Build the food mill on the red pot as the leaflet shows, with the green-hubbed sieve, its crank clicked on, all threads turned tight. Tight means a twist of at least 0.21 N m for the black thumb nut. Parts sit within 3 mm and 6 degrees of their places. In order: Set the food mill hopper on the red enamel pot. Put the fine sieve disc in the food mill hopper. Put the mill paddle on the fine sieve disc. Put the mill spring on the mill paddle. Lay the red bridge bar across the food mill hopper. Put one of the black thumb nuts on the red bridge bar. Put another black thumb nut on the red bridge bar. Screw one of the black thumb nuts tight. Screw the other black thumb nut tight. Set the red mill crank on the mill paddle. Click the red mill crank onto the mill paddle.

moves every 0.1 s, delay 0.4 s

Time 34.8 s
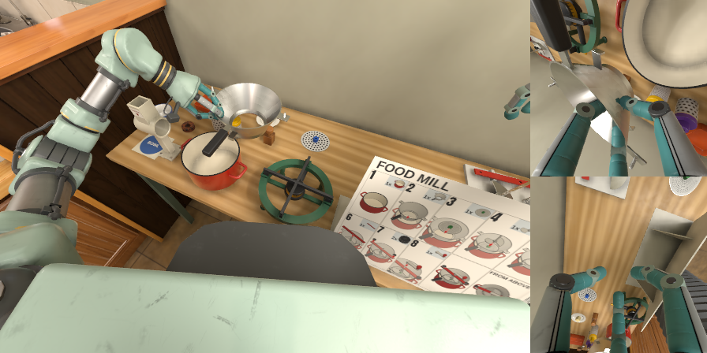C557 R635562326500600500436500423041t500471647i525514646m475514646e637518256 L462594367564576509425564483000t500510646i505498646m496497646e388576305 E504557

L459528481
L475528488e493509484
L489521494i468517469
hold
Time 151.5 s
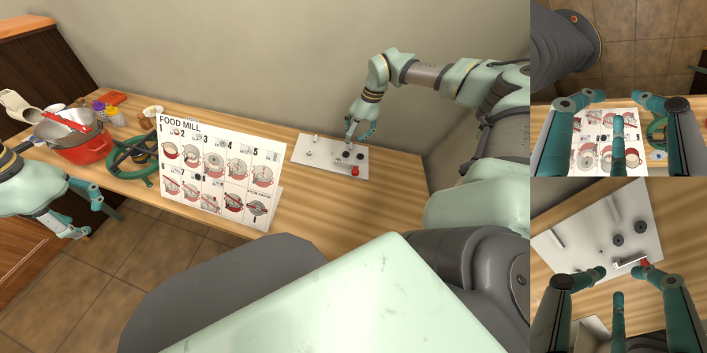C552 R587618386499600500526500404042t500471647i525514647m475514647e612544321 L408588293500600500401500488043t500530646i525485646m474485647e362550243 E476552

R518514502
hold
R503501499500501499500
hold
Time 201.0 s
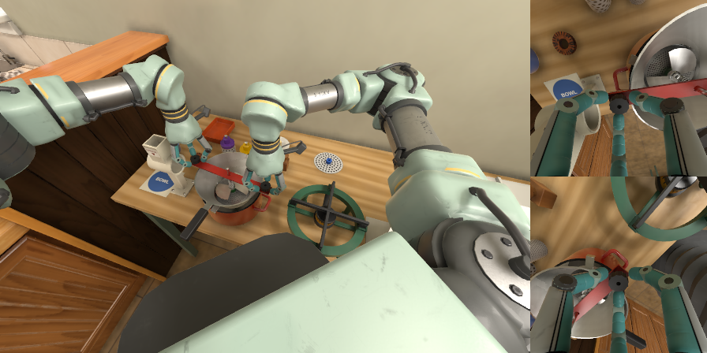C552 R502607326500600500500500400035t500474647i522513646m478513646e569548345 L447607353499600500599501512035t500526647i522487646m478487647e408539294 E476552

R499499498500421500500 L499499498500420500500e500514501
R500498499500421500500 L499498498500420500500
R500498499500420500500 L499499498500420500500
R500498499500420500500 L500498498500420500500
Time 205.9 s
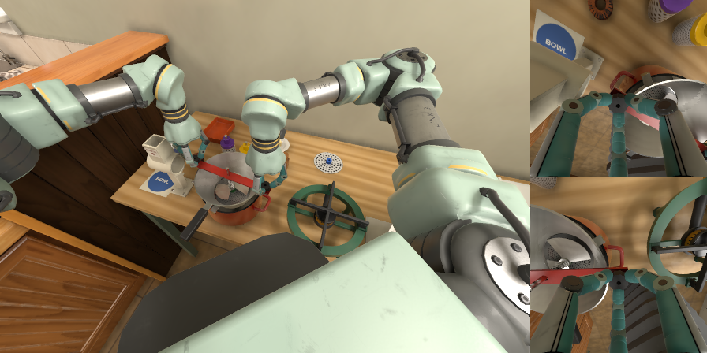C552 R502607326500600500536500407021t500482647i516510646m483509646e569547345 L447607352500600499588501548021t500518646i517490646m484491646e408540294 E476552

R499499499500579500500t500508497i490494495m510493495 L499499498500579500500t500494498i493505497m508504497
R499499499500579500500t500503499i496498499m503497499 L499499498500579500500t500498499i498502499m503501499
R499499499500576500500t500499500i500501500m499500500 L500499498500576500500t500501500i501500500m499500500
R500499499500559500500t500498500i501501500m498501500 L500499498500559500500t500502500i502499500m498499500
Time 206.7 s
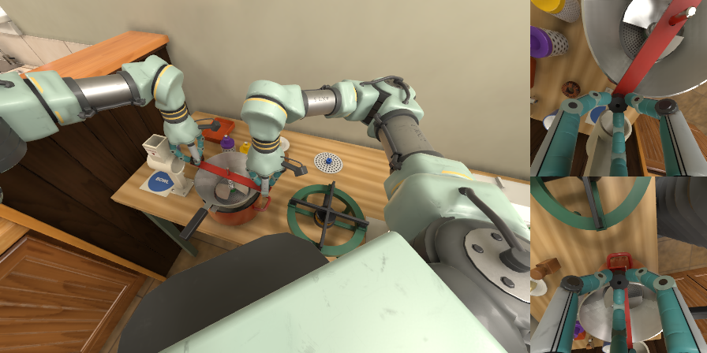C552 R502607326500600500404500471024t500480647i518510647m483511646e568560345 L447607352500600500541501409025t500519646i518489647m482490647e409535294 E476552

R499499498500426500500i502501500 L500498498500426500500m498499500e500511502
R499498499501422500500 L499499498500422500500
R499498499501421500500 L499499499500420500500
R500498499500420500500 L499499499500420500500
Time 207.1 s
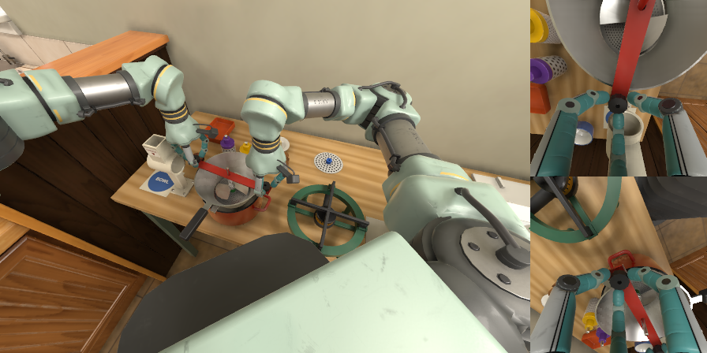C552 R502607326500600500405499470033t500476647i521513646m479512646e569558345 L447607352500600500543500409034t500525646i522488647m479487647e409535294 E476552

R500499498500420500500 L499499499500420500500
R500499498500420500500 L500498498501420500500
R500498498500420500500 L499498498501420500500
R499498498500420500500 L500498498501420500500
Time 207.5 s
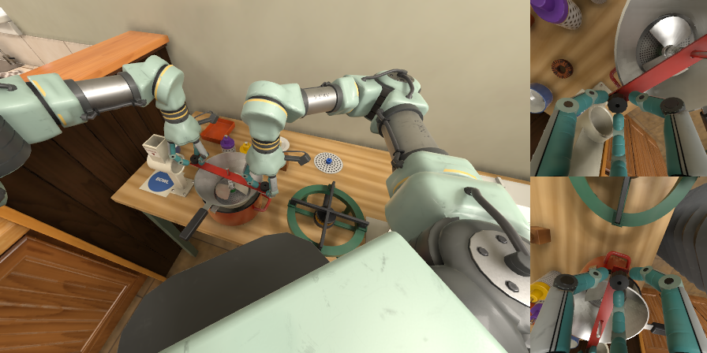C552 R502607326500600500457500410035t500475647i523513647m478513646e569551345 L447607352500600500595500469036t500525646i523487647m478487647e408538294 E476552

R499498498500420500500 L499499498500420500500
R499499499500421500500 L500499498500420500500e501513502
R500499499500421500500 L499499498500420500500
R500498499500421500500 L500498498500420500500
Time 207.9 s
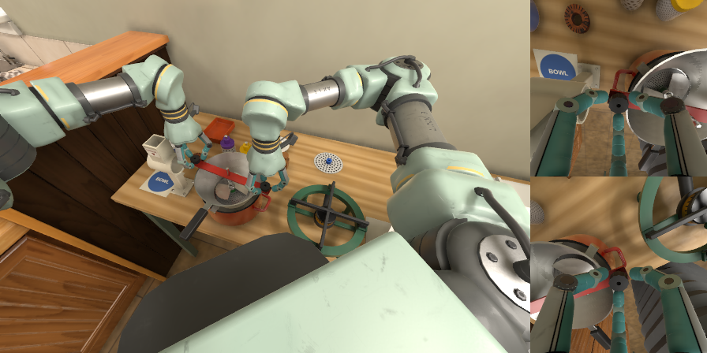C552 R502607326500600500539500408035t500475647i523513647m478513646e569545345 L447607352500600500587500550036t500525646i523487647m478487647e408540294 E476552

R500498498500420500500 L500499498500420500500
R500498498500420500500 L500498498500420500500
R500498498500420500500 L500499498500420500500e502516503
R500499499500420500500 L500499498500420500500
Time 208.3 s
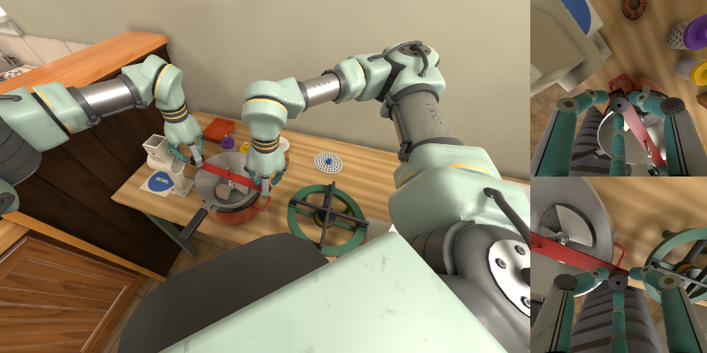C552 R502607326500600499594500467035t500475647i523513647m478513646e569539344 L447607352500600500520500598036t500525646i523487647m478487647e407543294 E476552

R499498499500420500500 L500499498500420500500
R499499499500420500500 L499499499500420500500
R499499498500420500500 L499499499500420500500
R500498498500420500500 L500498499500421500500
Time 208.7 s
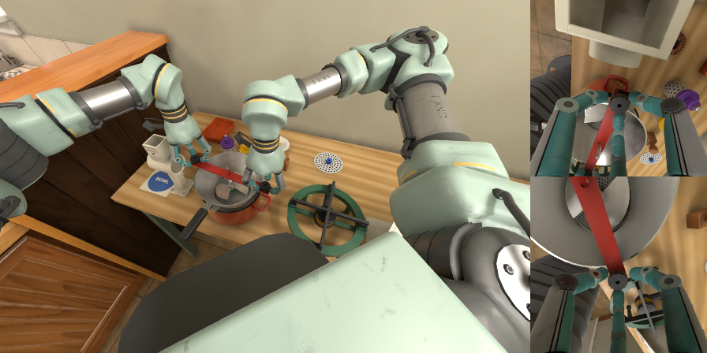C552 R502607326501600500587500549035t500475647i523513647m478513646e568534344 L447607352500600500440501580036t500525646i523487647m478487647e407547294 E476552

R500498498500420500500 L500498498500421500500
R500498499500420500500 L500498498500420500500e505520502
R500499499500420500500t500505500i496497500m503498501 L500498498500420500500t500496500i496502500m504503500
R499499499500420500500t500506500 L500499498500420500500m505503500
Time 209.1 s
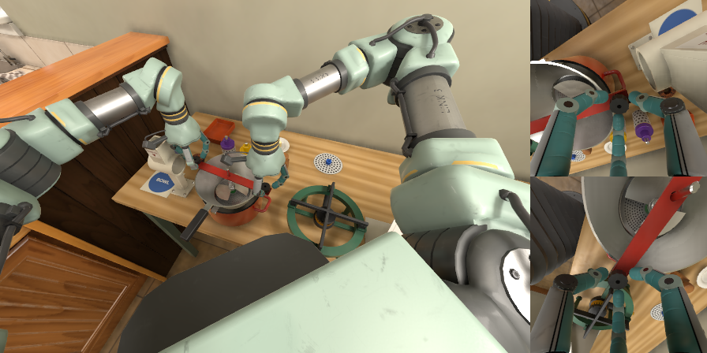C552 R502608326500600500522500598035t500475647i523513647m478513646e567530343 L447608352500600500400500508036t500525646i523487647m478487647e407553294 E476552

R499498498500425500500t500506500i495497500m504498500 L500499498500425500500t500496500i495502500m505503500
R499498498500447500500t500506500i495497500m505497500 L499499498500446500500t500496500i495502500m505503499
R500499498500472500500t500501500i499499500m505497500 L499499498500472500500t500496500i495502500m501501499
Rt500500499m503499499 L500499498t500501500i496503500
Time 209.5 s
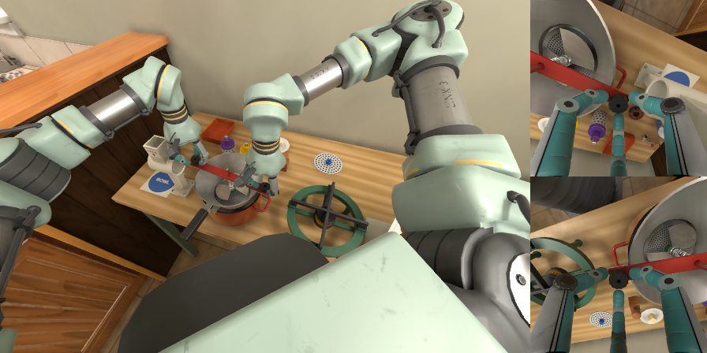C552 R502607326500600500441500581032t500477647i521512647m479512647e567525342 L447607352500600500427500432032t500523646i521488647m479488647e408558294 E476552

R500499499t500506497i494496497m506497497 Lt500499500i499501499m502503499
Rt500510496i489494495m510495495 Lt500495498i494504497m508506497
Rt500509497i491495496m509496496 Lt500491497i491505495m512508495
Rt500509497i490494495m510495495
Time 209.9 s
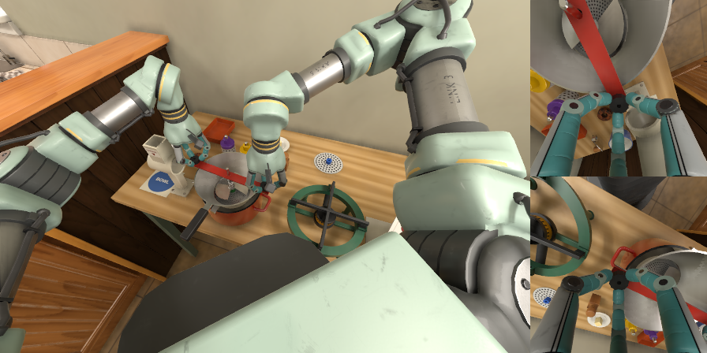C552 R502607326500600500408500539024t500481648i518510647m482510648e566523341 L447607352500600500474500403024t500520647i516490647m482488647e408560294 E476552

Rm510494495
hold
Rt500509496i490494495m511494495
R499498499 Lm510508495
Ri489493495
Rm511494494
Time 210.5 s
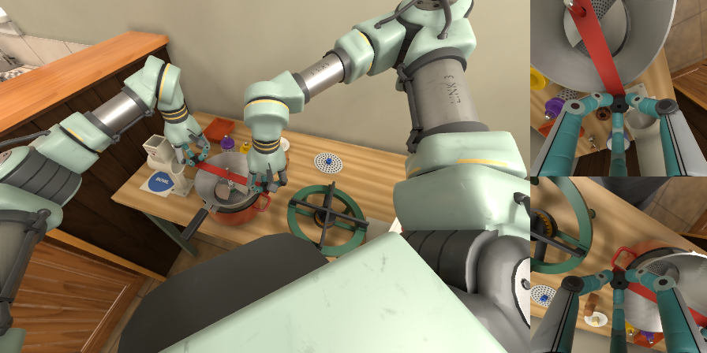C552 R502607326500600500408500538021t500482647i516509647m483510647e566523341 L447607352500600500474500403022t500519647i515491646m483489647e408560294 E476552

Rt500510496m512493494
Ri489493494
Rt500510495i488493494
Rt500511495m513493493
Ri487493493
R499498499500513500500m514492493 L500498498500513500500
R499498499500537500500 L500498498500537500500
R499498499500560500500e501508502 L500498498500560500500t500492496i492506496m510508495
R499498499500575500500 L499498498500575500500
R499498498500581500500 L499498498500581500500
R499498498500584500500 L499498498500584499500
R500498498500585500500 L499498498500585499500t500490496i492507496m513506494
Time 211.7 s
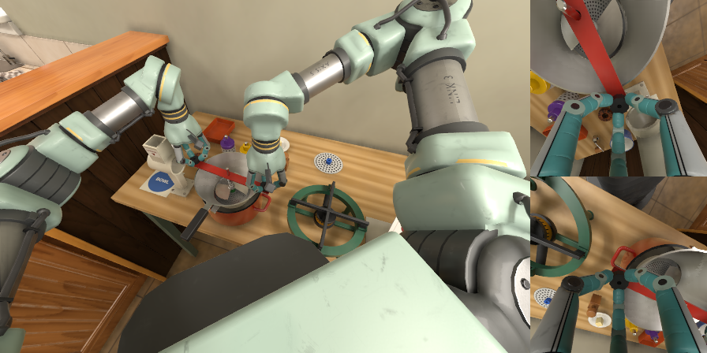C552 R502607326500600500416500555021t500482647i517509646m484510646e566525342 L447607352500600500456500410022t500520647i514490646m482490647e408558294 E476552

R500498499500585500500 L499498498500585499500t500489495i491508495m515507493
R500498499500585500500 L499498499501585500500t500488495i490508494
R500498499500584499500 L499498499501584500500m514508493
R500498498500584499500i485494493m513491493 L499498499500584500500e503489501
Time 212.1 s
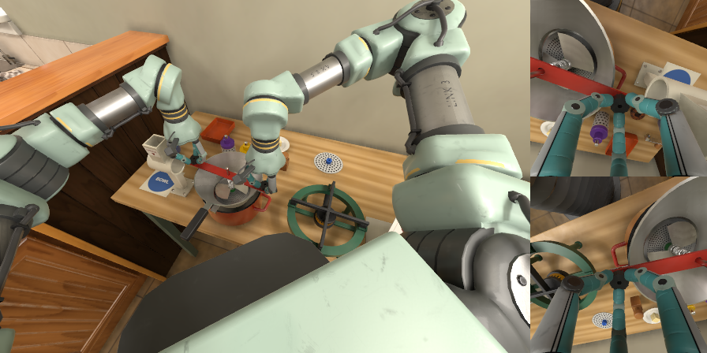C552 R502607326500600500485500599021t500482647i517509646m484510646e567528342 L447607352500600500404500473022t500520646i514491646m482491647e407552294 E476552

R500498498500584500500 L499498498500584500500
R501498498500585500500 L500498498500585500500
R501498498500585500500 L500498498500585500500
R501498498500585500500 L500498498500585500500
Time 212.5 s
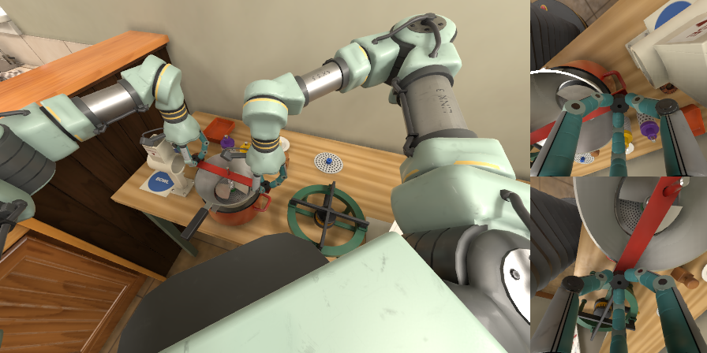C552 R502607326500600500567500574021t500482647i517508646m484510646e568533343 L447607352500600500419500558021t500519646i515491646m483490647e407547294 E476552

R500498498500585499500e500516502 L499498499500585500500
R500498498500585499500 L499498499500585500500
R500498498500584499500 L499499499500585500500
R500498498500584500500i485495493m512490493 L499498498500584500500
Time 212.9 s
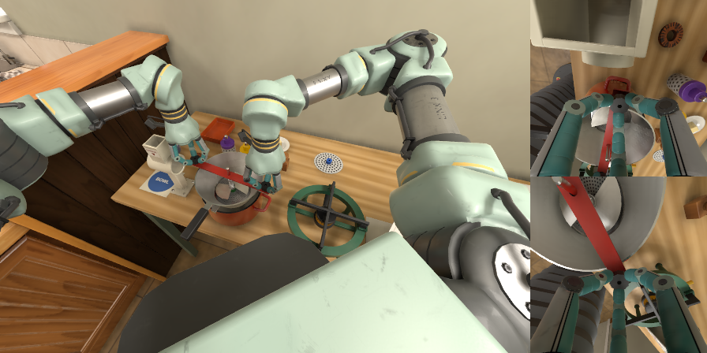C552 R502607326500600499600500494021t500482647i517509646m484510646e570539344 L447607352500600500494500600021t500519646i514491646m483490647e407543294 E476552

R500498498501584500500 L499498498500584500500i490509494
R500499498500585500500 L500498498500585499500
R499499498500585500500 L500498498500585499500
R499498498500585500500 L500499498500585499500
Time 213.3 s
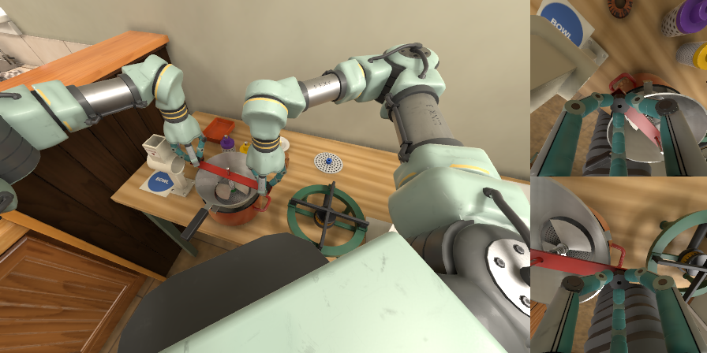C552 R502607326500600499558500419021t500482647i517509646m483510647e570544344 L447607352499600500574501567021t500519646i514491646m483490647e408539294 E476552

R499498498500584500500 L500499498500585500500e503499501
R498498498500584500500t500506498i493497497m507495497 L500499497500585500500t500494498i495505498m507504497
R498499498500584500500t500501500i499500500m501500500 L500498497500585500500t500501500i499500500m500501500
R498499498500573500500t500499500i501501500m499501500 L500498497500573500500t500502500i501499500m499499500
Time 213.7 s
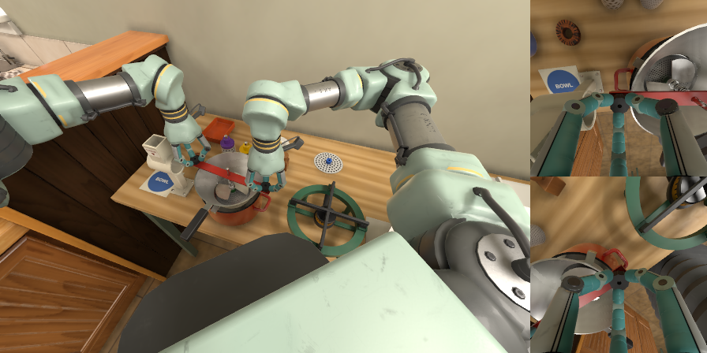C552 R502607326499600500473500404021t500482647i516510646m483509647e570551345 L447607352500600500599500485021t500519646i515491646m483490647e409537294 E476552

R499499499500552500500t500497500i502502500m497501500 L500499498500552500500t500503500i502499500m498499500
R499499499500518500500t500497499i502503499m496501499 L500499498500517500500t500503500i504500500m497498500
R500498499500479500500t500493499i504504499m495502499 L500499498500479500500t500504500i506498500m496498500
R500499498500449499500t500495500m497502500 L499499498500449500500
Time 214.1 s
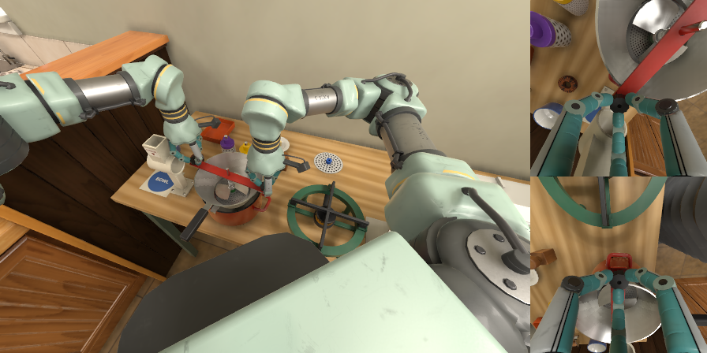C552 R502607326500600500409500460023t500481647i518509647m483510647e568558345 L447607352500600500550500414024t500521647i515490647m482490647e409535293 E476552

R500498498500431500500t500497500i502501500 L500499498500431500500
R500499498500423500500 L499499498500423500500
R500498499500421500500 L499499499500421500500
R500499499500420500500 L499499499501420500500
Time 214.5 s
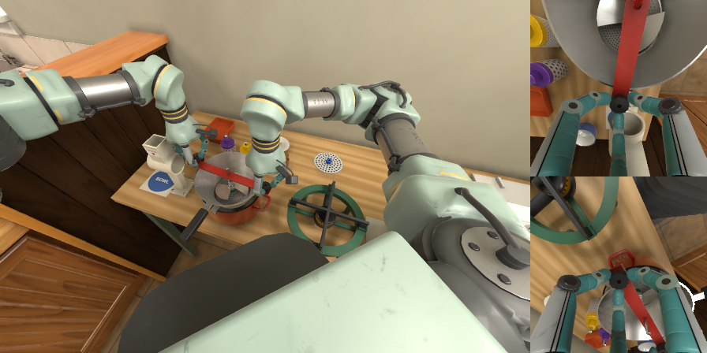C552 R502607326500600500403500477032t500476647i521513646m479512646e569558345 L447607352500600500534500406032t500525647i520488647m479488647e409535294 E476552

R499498499500420500500 L499498499501420500500
R499499498500420500500 L500498498501420500500
R499498498500420500500 L500499498500420500500e499514501
R500499498500420500500 L500499498500420500500
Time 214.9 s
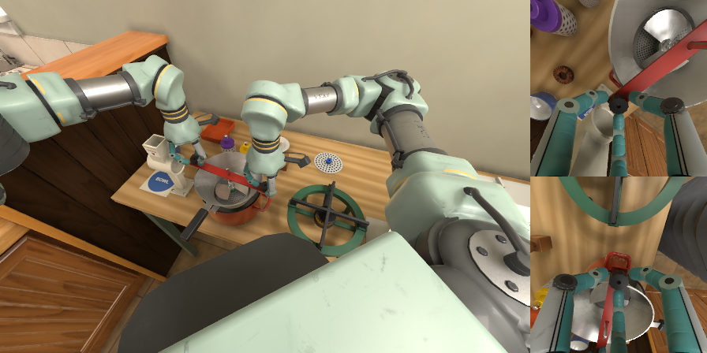C552 R502607326500600500448500414035t500475647i522513646m478513647e569552345 L447607352500600499591500458035t500526647i522487647m478487647e409537294 E476552

R500499498500421500500 L499499498500420500500
R500499499500421500500 L499499498500420500500
R500498498500421500500 L499499498500420500500
R500498499500420500500 L500499498500420500500
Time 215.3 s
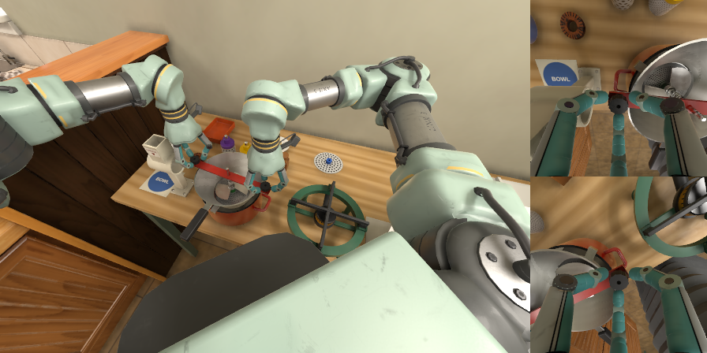C552 R502607326500600500530500405035t500475647i522513646m478513647e569545345 L447607352500600500592500540035t500526647i522487647m478487647e408540294 E476552

R500498498500420500500 L500498498500420500500
R499499499500420501500e496480497 L500499498500420500500
R499499498500420501500 L500498498500420500500
R499499499500420500500 L500499498500420500500
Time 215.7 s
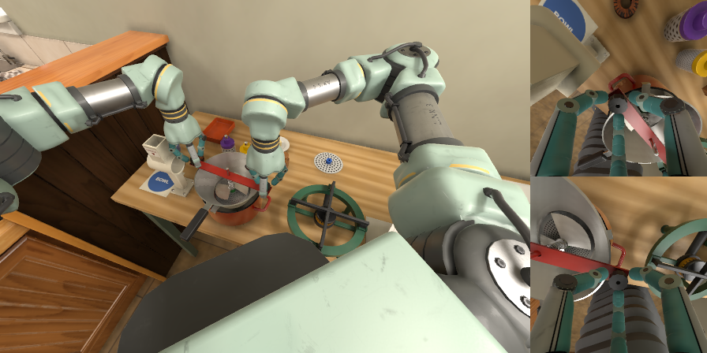C552 R502607326500600500591500458035t500475647i522513646m478513647e569540344 L447607352500600500531500595035t500526647i522487647m478487647e407543294 E476552

R500498498500420500500 L500499498500420500500e501517501
R500498498500420500500 L500498498500420500500
R500498499500420500500 L499499498500420500500
R500499499500420500500 L499499499500421500500
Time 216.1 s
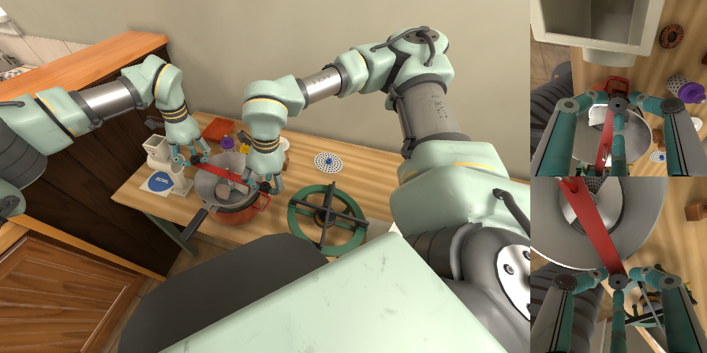C552 R502607326500600500592500540035t500475647i522513646m478513647e568533343 L447607352500600500450501586035t500526647i522487647m478487647e407546294 E476552

R500499499500420500500 L500499499500421500500
R499499498500420500500 L500499498500420500500
R499498498500420500500 L500498498500420500500
R499498498500420500500t500505500i497498500m505498500 L500499498500420500500t500495500i495503500m505503500e506520502
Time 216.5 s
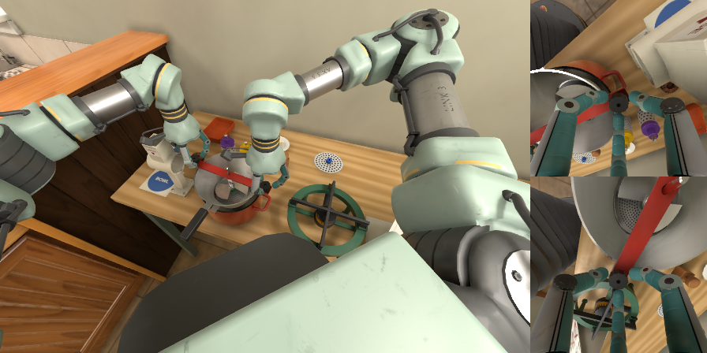C552 R502606326500600500531500595035t500475647i522513646m478513647e567528342 L447606352500600500402500520035t500526647i522487647m478487647e407550294 E476552

R500498499500420500500 L500499499500420500500
R500499499500435500500t500505500i496498500m505497500 L500499498500434500500t500495500i495503500m505503500
Rt500505500i496498500m505497500 L499499498500459500500t500499500i495503500m506503500
R500499499500483500500t500505500i496498500m504497500 L499499498500483500500t500501500i495503500m505503500
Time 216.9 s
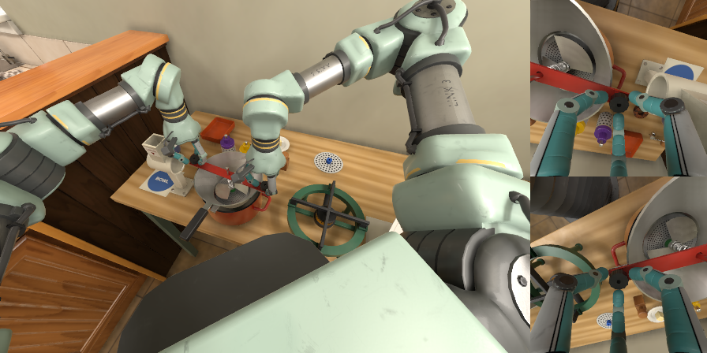C552 R502606326500600500450500586035t500475647i522513646m478513647e566524342 L447606352500600500420500440035t500526647i522487647m478487647e407555294 E476552

Rt500500499i496497500m502499500 Li497502499m501501499
Rt500504498i496497498m506497497 Lt500494498i494503496m506504496
Rt500509496i491494495m511494494 Lt500490496i489506493m512507493
Rt500513495i487492493m515492492 Lt500489496i488507493m513508493
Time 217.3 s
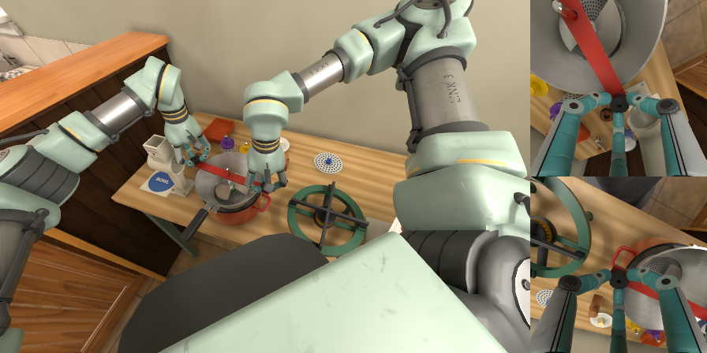C552 R502607326500600500408500539024t500480647i518511647m483510647e566523341 L447607352500600500472500404024t500521647i517490647m483490648e408560294 E476552

Lt500492497i490506495m511507495
Rt500511495 Lm510507495
R499499498500513500500 L500498499500513500500
R499499498500537500500 L500498498500537500500
